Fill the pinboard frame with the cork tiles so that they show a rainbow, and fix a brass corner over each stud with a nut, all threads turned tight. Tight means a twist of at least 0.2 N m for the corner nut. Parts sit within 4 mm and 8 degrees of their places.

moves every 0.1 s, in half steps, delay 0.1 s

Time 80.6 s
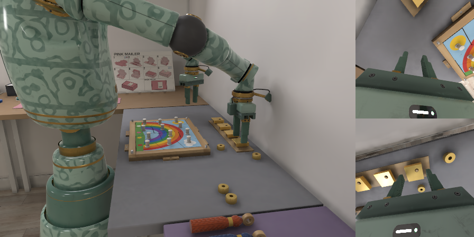C517 R548582463500600500515500401058e501500415 L511572547499600500425500433036e462488592

R500508500
hold
R500500500500500500460
R500498500500500500460
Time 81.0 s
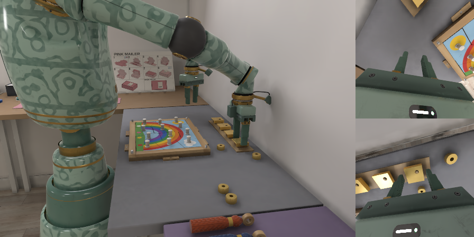C517 R548584463500600500515500401056e501501416 L511572547499600500425500433036e462488592

R498500500500500500460
R498500500500500500490
R498498500500500500490
R498494500500500500490 L503500494500502500500
R498486498 L510500485500506500500
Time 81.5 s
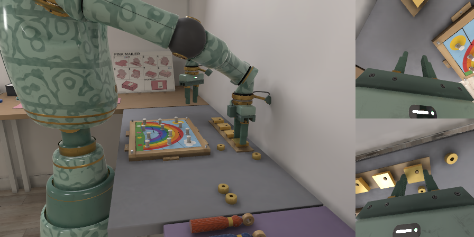C517 R548583463500600500515500401044e501501416 L511572547499600500425500433036e462488592

R494472497 L526504464500514500500
R483460493 L542506440500522500522
R456458483 L558508416500532500500
R429466473 L570510401500538498500
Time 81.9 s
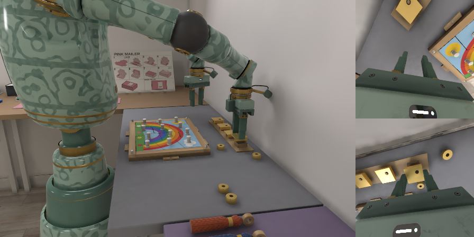C517 R544577462500600500515500401044e502496408 L520573536499600500416499446058e471491581

R405478463 L577512393500542498500
R389492459 L578512391498542498500
R395502462e482488432 L570512401498538498500
R412508468 L561512416499534496500
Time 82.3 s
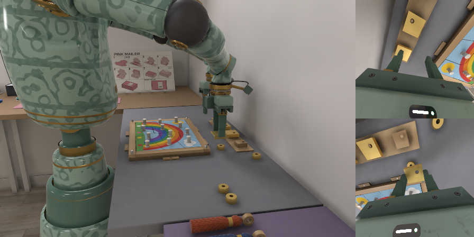C517 R524574454501600500515500401044e499493391 L535576514498600500404499472058e481496555

R444514481 L543514442501524496500
R471520489 L524514465500514498500
R490514496 L512510486
R496506499 L504506499
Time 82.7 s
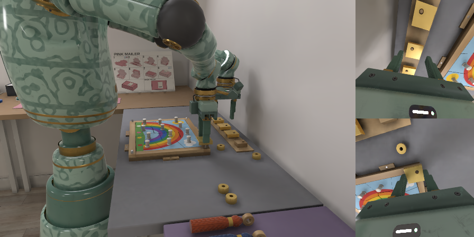C517 R516578451500600500515500401044e497494387 L541579505499600500401499484058e483499539

hold
L500502502
hold
hold
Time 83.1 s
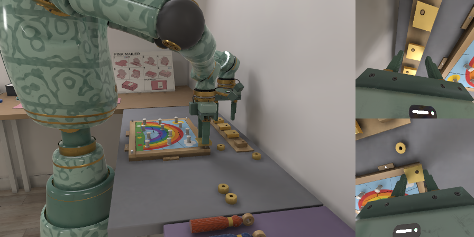C517 R516578451500600500515500401044e497494387 L542579505499600500401499484058e483499539

hold
R500500500
R500502500 L500502500500502498500
R498504500 L500506498
R498506500 L500512498500502500500
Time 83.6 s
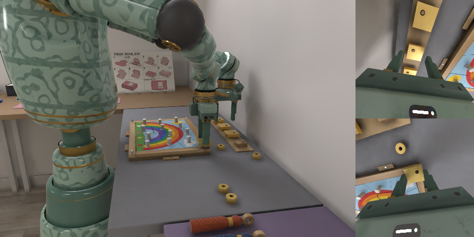C517 R516578451500600500515500401044e497495387 L542580505500600500401500485058e483500539

R498510500 L500516498
R500510500 L498518500
R500510500 L498516500
R498510500 L500512500
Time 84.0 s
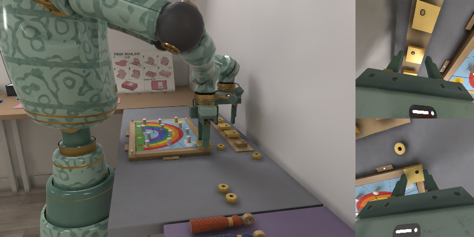C517 R516581451500600500515500401044e497496388 L542583505500600500401500485058e482502536

R498510500 L500508500
R498510500 L500506500
R500506502
R500502502500500500510 L498500500500500500460
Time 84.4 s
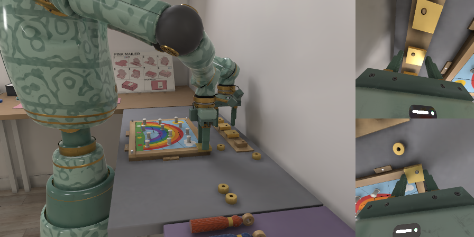C517 R516583451500600500515500401044e497497388 L542585505500600500401500486058e481502534

R500500502500500500506 L500498500500500500460
L500498500500500498460
L500498500500500498490
R498498500 L500498500500500500490
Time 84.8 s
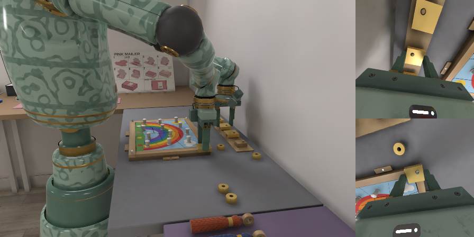C517 R516583451500600500515500401049e497497389 L542585505500600500401500486044e481502535

R498494498 L500492500500500500490
R500488500 L500486500
R503474505500494500500 L495470503500496500500
R507466509500488500500 L491458507500488500500
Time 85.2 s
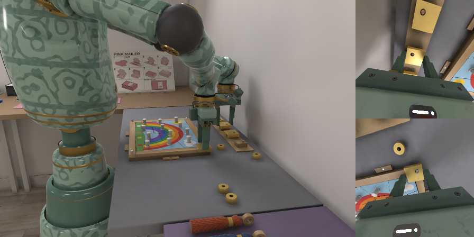C517 R516580452500600500516500401050e497496388 L542582505500600500401500485044e482501538

R519468523500470500500 L473456516500470500500e507468574
R533480537500448500508 L456464526500450502500e501466587
R544490553500428500500 L438478537500428502500e491470596
R553496563500414500500 L427490543499414504500e482476592
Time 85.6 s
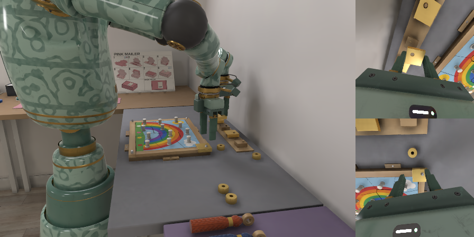C517 R521576457500600500542500409058e499494392 L536575509501600500408501460044e483496550

R556498567500408500500 L420498546499406504500e476478587
R558498570502406500500 L418500546499404504500
R558500570502406500500 L418500546500404502500
R558500568502408500500 L420500544500408502500
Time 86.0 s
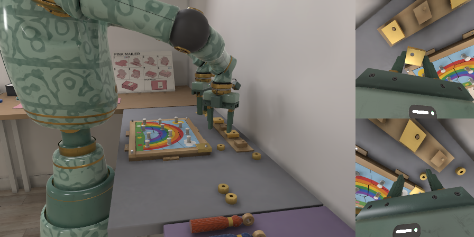C517 R533576471499600500589501454058e502497408 L519575518501600500453500412044e478491568

R551500561500416498500 L429502542500416502500
R543502551500428498500 L440506535500428502500
R531506535500452498500 L458514524500450502500
R517510519500474498500 L474520512500470502500
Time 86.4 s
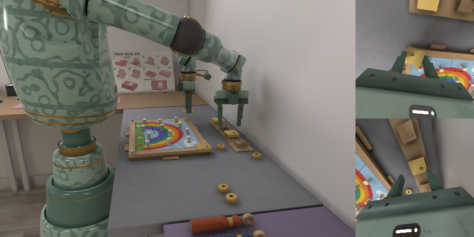C517 R544576483499600500599501511058e500500430 L505576526501600500510500400044e471489582

R507510507500490498500 L489516504
R502506500 L498510502
R500502500 L500504500
hold
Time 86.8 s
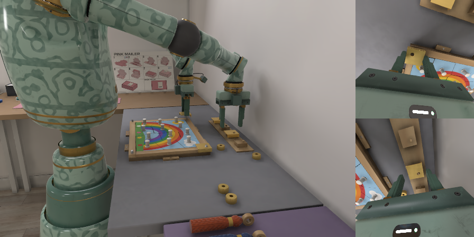C517 R545578484500600500599500515058e499501433 L504579527500600500515500401044e470490582

hold
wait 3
L498498498
hold
hold
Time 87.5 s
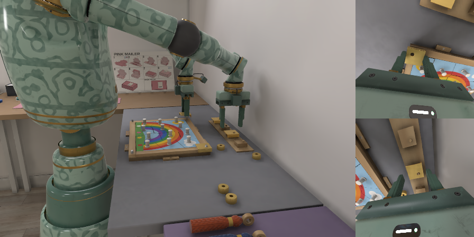C517 R545578484500600500599500515058e499501433 L504579527500600499515499401044e470490582

hold
R500500500 L500500500
R500502500 L500500498500500498500
R500508500 L500504498
R500512498 L500508498500502498500
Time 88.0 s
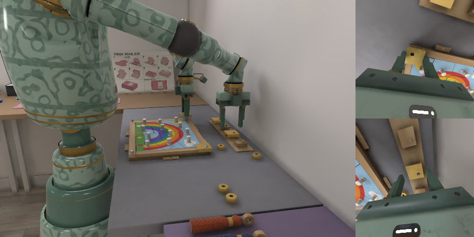C517 R545578484500600500599500515058e499501433 L504579527501600500515499401044e470491582

R500514498 L500510500
R500516500 L498510500
R500516500 L498510500
R500514500 L500510500
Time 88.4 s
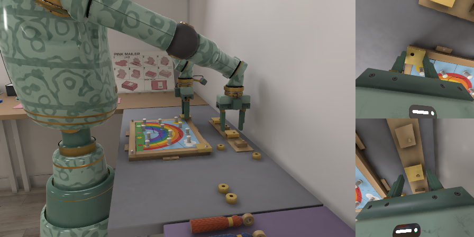C517 R545582484500600500599500515058e498503435 L504582527501600500514499401044e470492581

R500510500 L500510500
L500508498
L498504498
R500500500502500500460 L498502500500500498510
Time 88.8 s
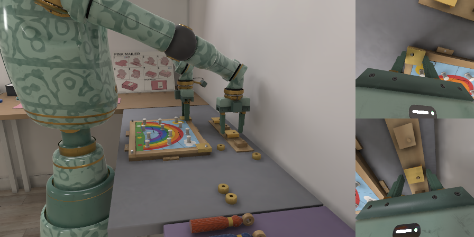C517 R545584484500600500599500515058e497504436 L504584527501600500514500401044e470493581

R500500500502500500460 L498502500500500500506
R498500500500500500460
R498500500500500500490
R498498500500500500490 L498498500
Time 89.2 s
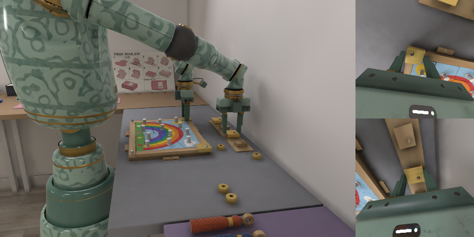C517 R545584484500600500599500515044e497504436 L504584526501600500514500401050e470494581

R498494500500500500490 L498492500
R498486498 L500486500
R494472497500504500500 L506474499
R485460492500510500500e519476456 L516466498
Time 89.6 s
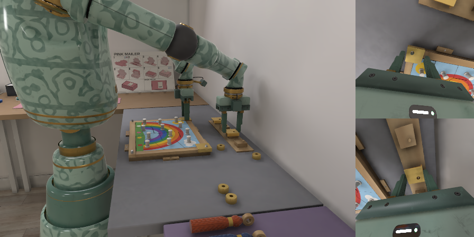C517 R545581484500600500599500514044e498503433 L504581526501600500514500401050e470492581

R461458480500522500500e523472427 L545468499
R434466466500536500500 L573478499500498500508
R406482451500550502500 L602488497
R387492442500560502500 L618494498
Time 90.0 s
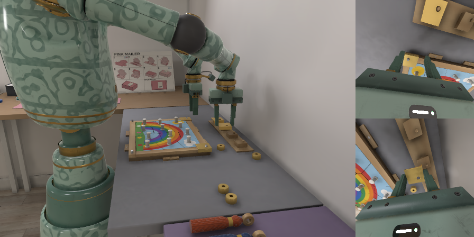C517 R535574479501600501600499496044e502498421 L515577526501600500515500401058e473490578

R376498436498564502500 L608500498500500502500
R376498436497566504500 L587504499
R376500438499566504500 L557508501
R376500438500566502500 L528510500
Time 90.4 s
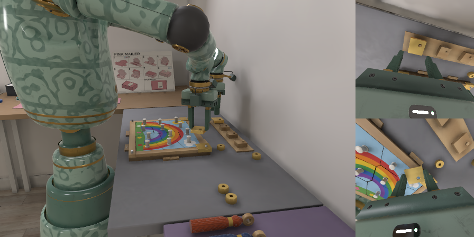C517 R508574465501600500585500447044e500496397 L537577526499600500516500401058e480494561

R374500438500566502500 L508508499
R376498438498566502500 L502504500
R376500438498568502500
R380500441498566500500
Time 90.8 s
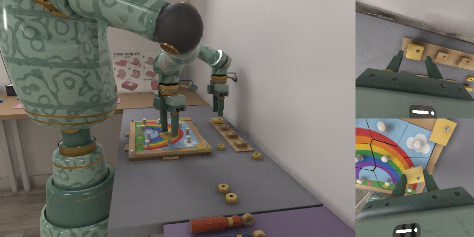C517 R486574454500600500556500417044e497496387 L538579526500600500515500401058e481495560

R393502447500558500500
R410506456500548500500
R438514470500532502500
R466520485500518502500
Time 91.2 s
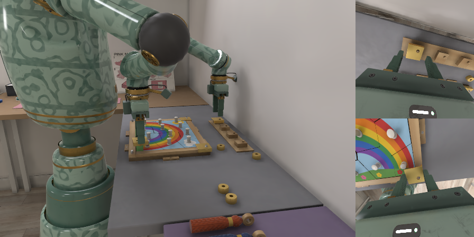C517 R464575443500600501519500402044e489503378 L538579526500600500515500401058e481495560

R487516492
R496508497
hold
hold
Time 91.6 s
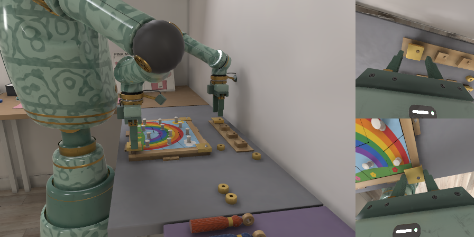C517 R463578443499600500516500401044e487504377 L538579526500600500515500401058e481495560

R500500500
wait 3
R500500500500500498500 L500500500
L500504500
R500504502502502498500 L498508500
R500508502 L498512500500502500500
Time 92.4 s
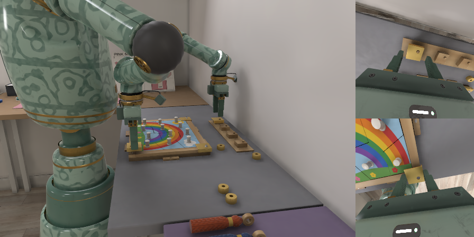C517 R463578443500600501516501401044e487505377 L538579526500600500515500401058e480496559

R500512500502500500500 L498516500
R500512500 L500518500
R500512500 L500518502
R498510500 L500514500
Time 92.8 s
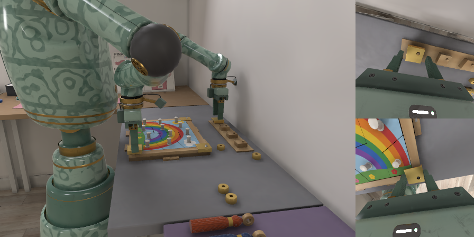C517 R463581443500600502516502401044e486506376 L538583526500600500515500401058e480498558

R498510500 L500510500
R500510500
R500506502 L498502500
R500504502500500500510 L498500500500500500460
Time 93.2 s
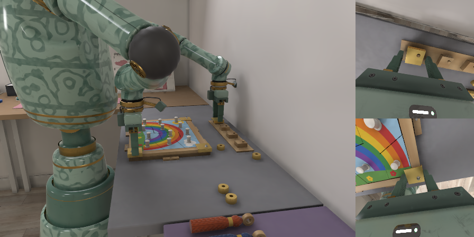C517 R463583443500600502516502401044e485507376 L538585526500600500514500401058e480499557

R500500500500500498506 L498500500500500500460
L500498500500500500460
R498500500 L500498500500500500490
L500498500500500500490
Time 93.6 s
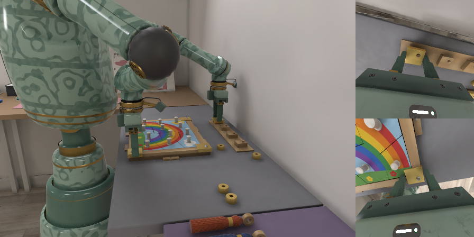C517 R463583443501600502516502401050e485507376 L538585526500600500514500401044e480499557

R498494500 L500494500500500500490
R500488500 L498486500
R505474495500498500500 L494472499500504500500
R512466488500494502500 L486460500500512500500e501468531
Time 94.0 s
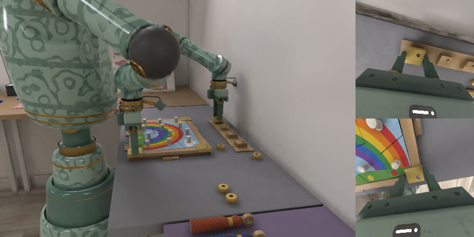C517 R463582443501600502516502401050e485507376 L538583526500600500514500401044e480498557

R533468471500486500500 L468460499500532500500
R552478451500476500490 L448468496500552500500
R573488430500466502500 L428482493500572500500
R590496417498458502500 L416492491500586500500
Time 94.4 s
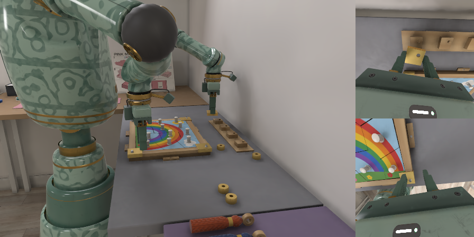C517 R474576433500600502532502405040e482495365 L528576525501600500480500402044e478492569

R597498410498456500500 L408498492500592500500
R597500410500454500500 L406500492500594500500
R599500408500454500500 L406500492500596500500e476498539
R599500410498454500500 L406500492500596502500e479498531
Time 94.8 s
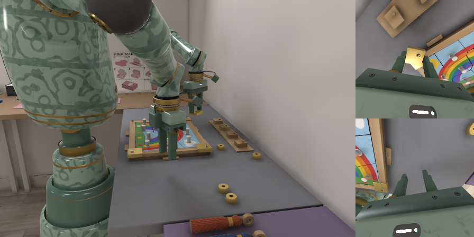C517 R492576417499600502557502418040e475487356 L512576524501600500429501429044e473492577

R599498410498452500500 L406500492500596502500e480500527
R597500410498452500500 L406502492500596500500
R595500411500454498500 L406500492500594500500
R587504418500458498500 L406500492500594500500
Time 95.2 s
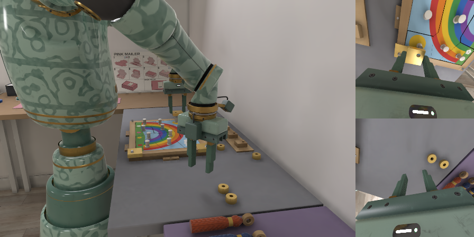C517 R515576396499600501583501444040e471482352 L490576522500600500400500499044e467492585

R569512436498466498500e518500513 L408500492500594500500
R549522457498476500500e524506518 L408500492500594500500
R526522478498486500500 L408500492500592500500
R509520491 L408500492500592500500
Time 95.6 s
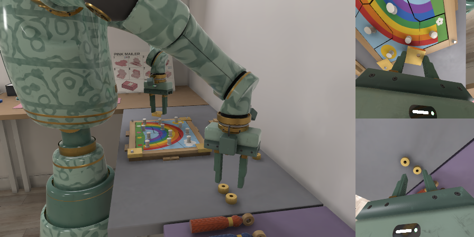C517 R526579386499600500591501459040e475483355 L471576520500600500422501562044e465494587

R500512498 L410500490500590500500
L414500491500586500500
L430506493500570500500
L450514494500552500500
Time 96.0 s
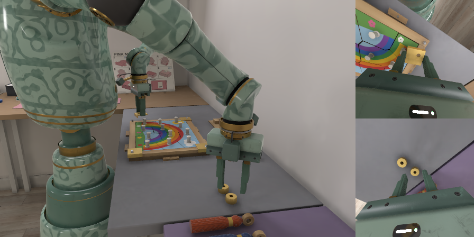C517 R526581385500600500592500460040e475484355 L454576518501600500471501596044e464497586

L472518498500530502500
L488516500
L496510499500502500500
L498504500
